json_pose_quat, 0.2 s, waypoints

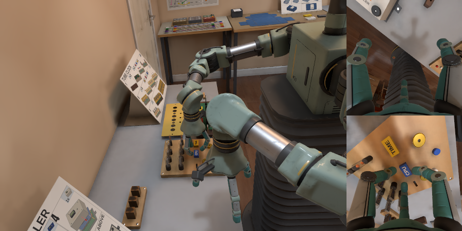R 480 19 52, 0 0 -100, -49 87 0, 39, tips 0 -28 147, 24 14 146, -24 14 146. L 394 362 201, 0 0 -100, 94 -34 0, 142, tips 0 82 147, 71 -41 147, -71 -41 147. Base. Camera 445 815 732, 11 -83 -54, -99 -5 -11
{"right": {"position": [0.480, 0.019, 0.052], "rotation": [0.000, 0.255, -0.967, 0.000], "gripper": 0.039, "thumb": [0.000, -0.028, 0.147], "index": [0.024, 0.014, 0.146], "middle": [-0.024, 0.014, 0.146]}, "left": {"position": [0.394, 0.362, 0.201], "rotation": [0.001, 0.819, 0.573, 0.000], "gripper": 0.142, "thumb": [0.000, 0.082, 0.147], "index": [0.071, -0.041, 0.147], "middle": [-0.071, -0.041, 0.147]}, "base": [0.000, 0.000, 0.000]}

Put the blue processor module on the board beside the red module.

{"right": {"position": [0.480, 0.018, 0.033], "rotation": [0.000, 0.251, -0.968, 0.000], "gripper": 0.040, "middle": [-0.023, 0.013, 0.146]}}
